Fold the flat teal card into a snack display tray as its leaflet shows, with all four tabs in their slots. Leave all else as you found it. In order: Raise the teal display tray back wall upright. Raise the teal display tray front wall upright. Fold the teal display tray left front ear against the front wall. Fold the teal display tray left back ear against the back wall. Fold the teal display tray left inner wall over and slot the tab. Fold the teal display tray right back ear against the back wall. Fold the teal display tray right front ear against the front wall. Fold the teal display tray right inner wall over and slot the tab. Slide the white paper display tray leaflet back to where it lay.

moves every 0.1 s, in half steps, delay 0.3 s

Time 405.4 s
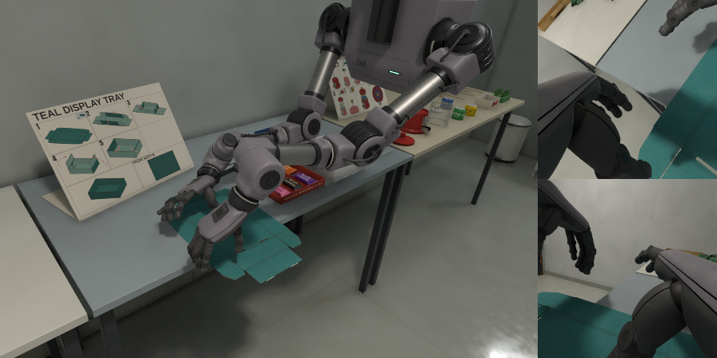C529 R466645448517572433438455435096t519462606i529632605m505633606r481633602l455625582e536611544 L481640415516599506594483531070t515495624i524411626m505410625r485411622l463411609e559586466

Rt487502500 L504542513500500494500
R507514502 L503516506
Rt487502500
hold
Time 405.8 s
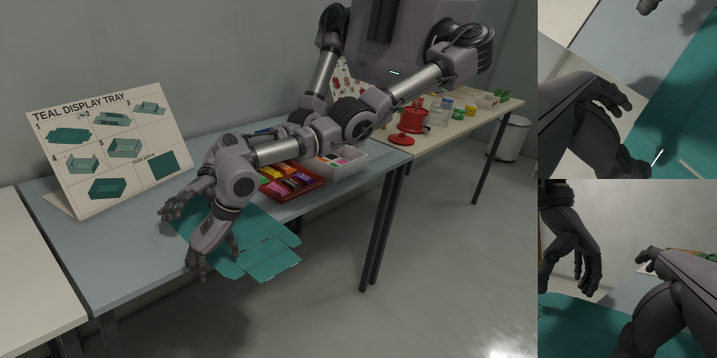C529 R466645448517572433438455436096t518462606i529632605m505633606r481633602l455625582e536611544 L480651419530595510590469531070t515495624i524411626m505410625r485411622l463411609e552571462

Rt487502500
hold
L501502501
Rt487503500
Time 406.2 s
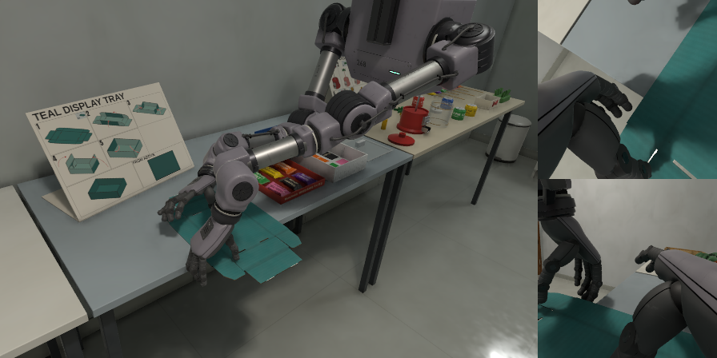C529 R466645448518572433437456436096t516462606i529632605m505633606r481633602l455625582e536611544 L480651419530595509590469531070t515495624i524411626m505410625r485411622l463411609e552572462

L501502501
Rt487503500
hold
Rt487503500
L504500504501500499500
Rt486503500 L514500512503500494500
L519500517504502493500
L515494516504502496500
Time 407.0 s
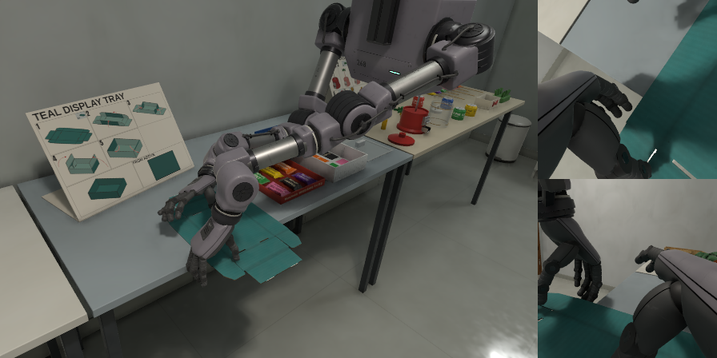C529 R466645448518572433437456436096t516462606i529632605m505633606r481633602l455625582e537611543 L481652420530595510590468531070t515495624i524411626m505410625r485411622l463411609e552573462

L511486512504504501500
L510478510506506506500
L513474510507508510500
L512472513508508511500i500504500
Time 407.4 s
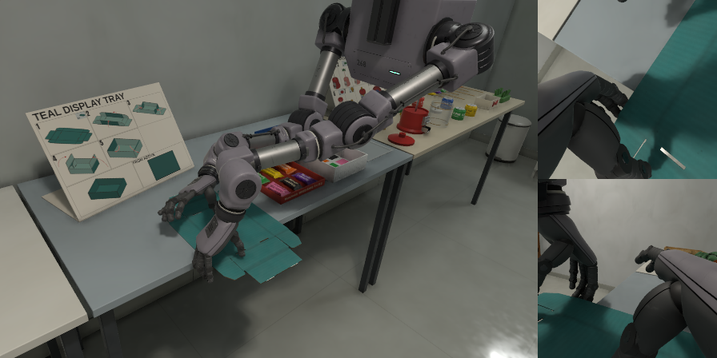C529 R466645448518572433437456436096t515462606i529632605m505633606r481633602l455625582e537611543 L484650422532594512589466529071t515495624i524409625m505410625r485411622l463411609e556581466

L517472517510508510500i499505500
L521474522510510510500i499506500
L524480524510512513500
Rt487503501 L526486525510510513500i500505501
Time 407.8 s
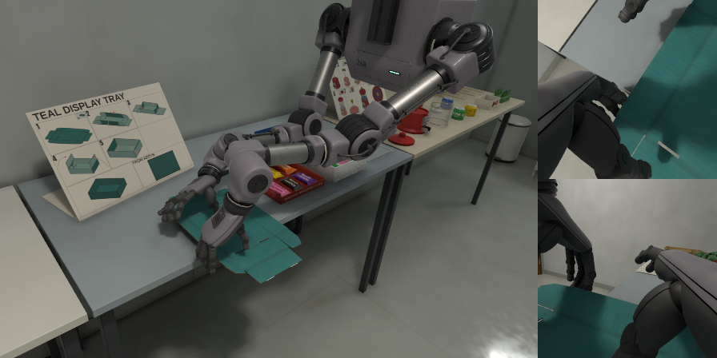C529 R466645448518572433437456436096t515462606i529632605m505633606r481633602l455625582e537611543 L486644424526595515593471522071t515495624i525408625m505410625r485411622l463411609e561590469

L528492526511510512500
L528498526511510512500
L528506526511508512500
L526514527513508510500
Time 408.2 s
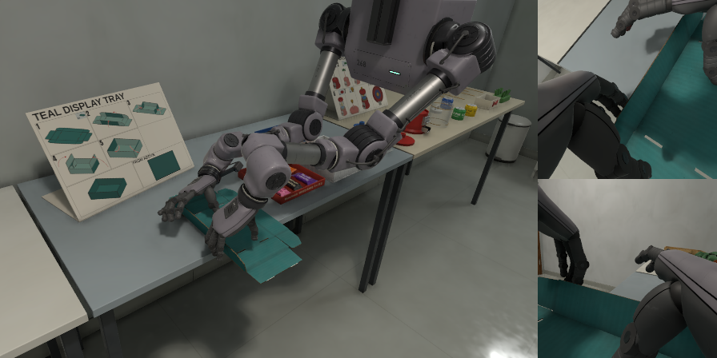C529 R466645448518572433437456436096t515462606i529632605m505633606r481633602l455625582e537611543 L491640429518596520597479514070t515495624i524411626m505410625r485411622l463411609e568598472

L522516523511508509500
Rt488503501 L511510512
hold
hold
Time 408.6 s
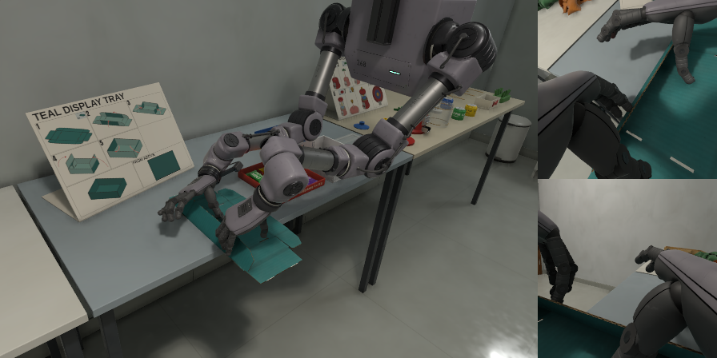C529 R466645448518572433437456436096t515462606i529632605m505633606r481633602l455625582e537611543 L496642434511596526599487507070t515495624i524411626m505410625r485411622l463411609e574604474

Li500502500
L501492501500500500500t500497500i500503500m500503500r500503500l501504500
Rt488504501 L500468500499500504500t500493500i499505500m500506500r501506500l502508500
L504454507497500511500t500490500i499509500m500509500r501509500l502510500
L519470523498502524500t500489500i500498500m500510500r501510500l501506500
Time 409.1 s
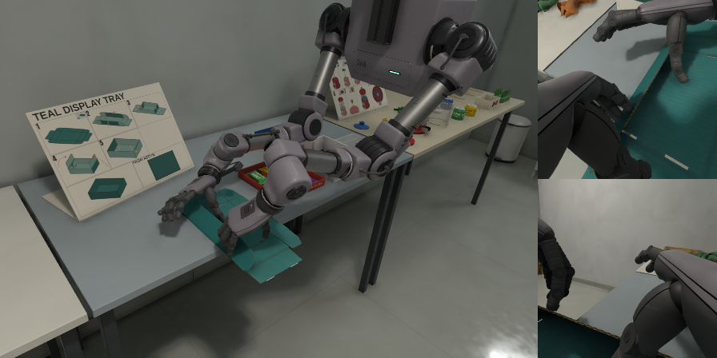C529 R466645448518572433437456436096t515462606i529632605m505633606r481633602l455625582e537611543 L496642435511596527599487506069t515495624i524412626m505411625r485411622l463412609e575604474

L536496540499504534500t500499500i500500499m500501500r500504500l500501500
L543508545499504537500t500493500i500505500m500501500r500504500l500502500
L540508542499504537500t500501500i500501500m500501500r500501500
L533506532498502530500t500498500i500501500m500505500r500504500l501504500
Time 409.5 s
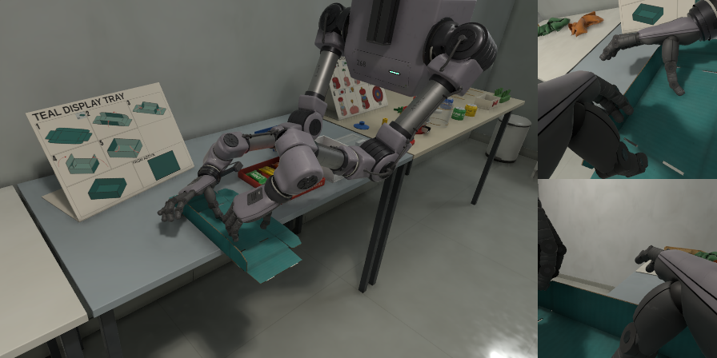C529 R466645448518572433437456436096t515462606i529632605m505633606r481633602l455625582e537611543 L499636439495597525600504505052t515485624i524415625m505420625r486422622l465421609e582610480

L528506526498502524500t500497500i500503500m500505500l501503500
L521506524498502521500m500505500r500503500
L524508527497500523500i500505500
L533510535494500528500i500505500
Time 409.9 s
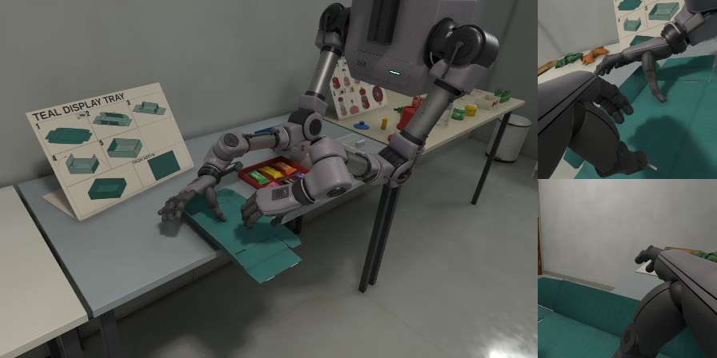C529 R466645448518572433437456436096t515462606i529632605m505633606r481633602l455625582e536611543 L506637446474594524597526503046t515482624i524419625m505423625r487425622l466425609e596617489

L542512543491500534500t500494499m500502500
L543512547488498537500t501481496i499509499m500505499
L542512546487496535500t500501500i500501500m500499500
L540516547487496535500i500499500m500498500
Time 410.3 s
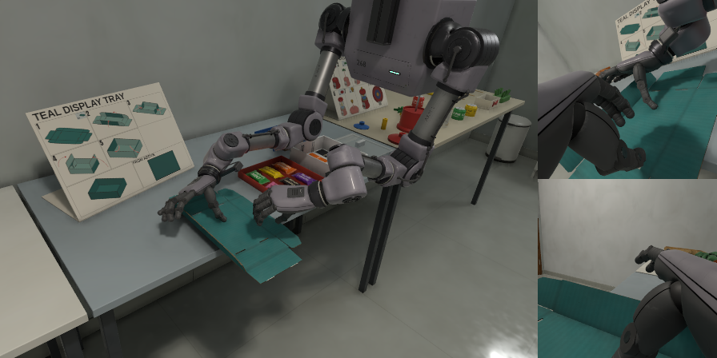C529 R466645448518572433437456436096t515462606i529632605m505633606r481633602l455625582e537611543 L511638453455587519589545501038t515479624i523425625m505427625r487426622l466426609e610621498

L533524543488494531500
Rt489504502 L521542533490492527500
L505554523493492521500
L491550505496492513500
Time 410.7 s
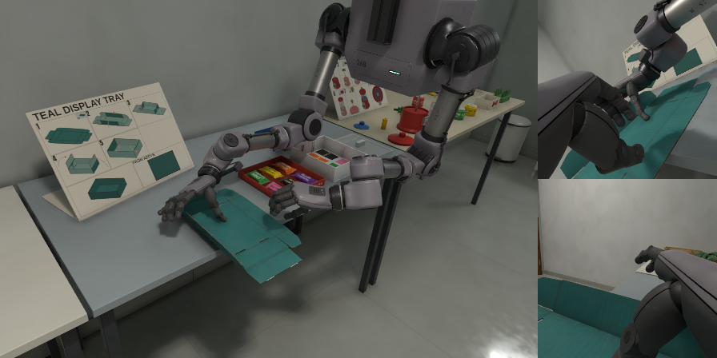C529 R466645448518572433437456436096t515462606i529632605m505633606r481633602l455625582e537611543 L519641462434575509575566498036t515478624i523427625m505427625r487426622l466426609e627620511

L482530495497496506500
L480500491499506499500
L483478491499512496500
L483468494500514494500
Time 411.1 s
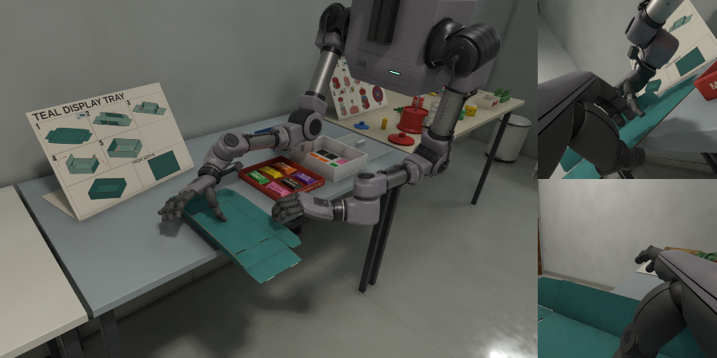C529 R466645448518572433437456436096t515462606i529632605m505633606r481633602l455625582e537611543 L517650464426567502567574498038t515479624i523427625m505427625r487426622l466426609e630620511

L480466497500514494500
L475466497500516494500t499497500
L472468497499518493500t499495500
Rt490504502 L469474494499518493500t499494500
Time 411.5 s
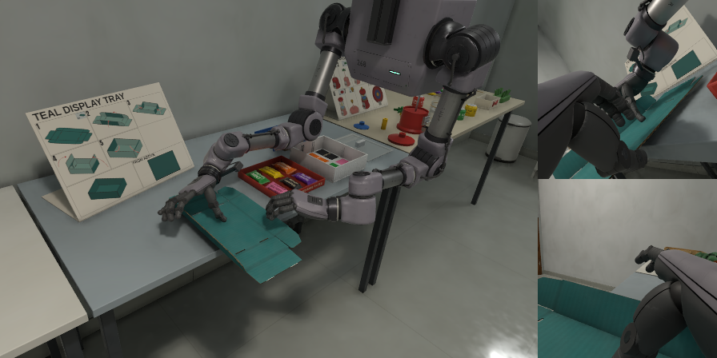C529 R466644448517572433437456436096t515462606i529632605m505633606r481633602l455625582e536611543 L514645463429570508569571492042t516484625i523427625m505427625r487426622l466426609e625621507

L466478494499518493500t499493499
L465482492499518493500t499492499
L461486491499518493500t499491499
L459492489497518494500
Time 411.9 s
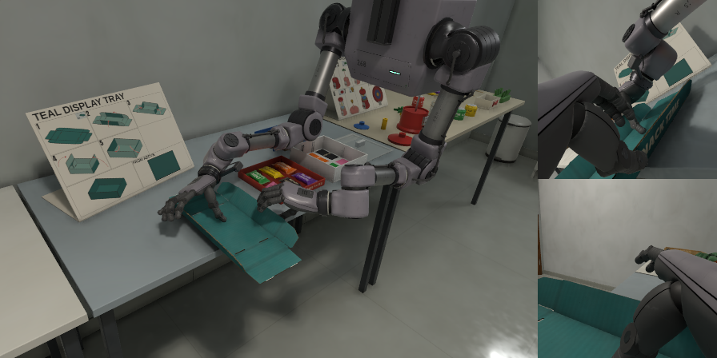C529 R466644448517572433437456436096t515462606i529632605m505633606r481633602l455625582e536611543 L508640462434574517571568482042t515484625i523427625m505427625r487426622l466426609e617621500

L461500488497518494500t498492499
L462508489497518494500
L465506489497516494500
L471494487497512494500
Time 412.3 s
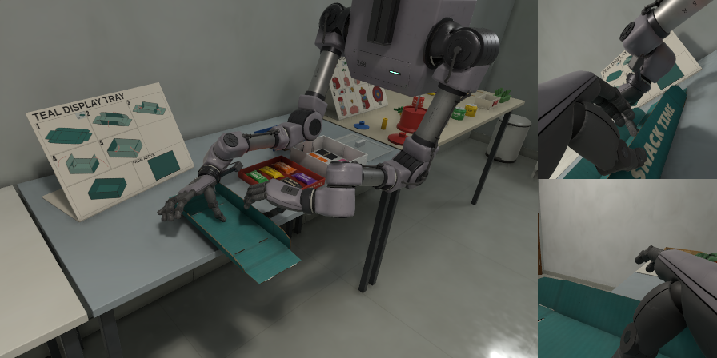C529 R466644448517572433437456436096t515462606i529632605m505633606r481633602l455625582e536610543 L500638460441577524571564471037t516479624i523427625m505427625r487426622l466426609e606620491

L472490482497508494500t498500500
L471502478496508493500t498502500
L472518480496508493500t499504500
Rt490504502 L482532487496508493500t501505500
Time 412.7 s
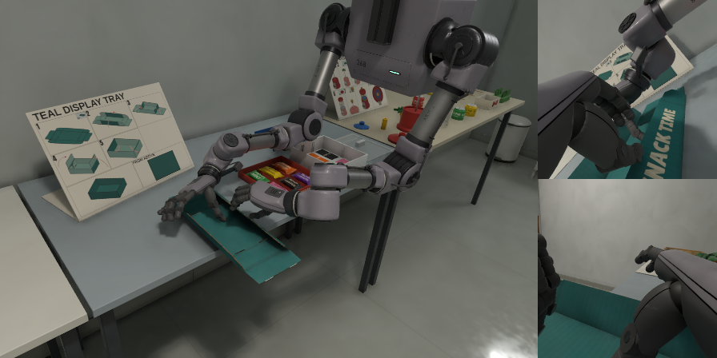C529 R466644448517572433437456436096t515462606i529632605m505633606r481633602l455625582e536611543 L493637457447580528571560463032t514473624i523427625m505427625r487426622l466426609e597617483

L492540494496508493500t501504501
L499534499
L501526501
L503522503t501500500
